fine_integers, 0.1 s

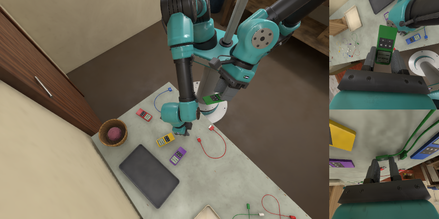R 652 30 29, -8 39 -92, -98 -21 0, 25. L 574 101 332, 56 -6 -83, -68 -61 -41, 39. Camera 913 73 805, -37 -23 -90, -48 88 -3
65171,2980,2874,-22122,17915,4556,2477,57383,10067,33220,-25188,12644,-8106,3861

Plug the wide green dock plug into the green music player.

65134,3026,1999,-22124,17883,4481,1492,56618,9235,33147,-24504,11931,-8468,2882
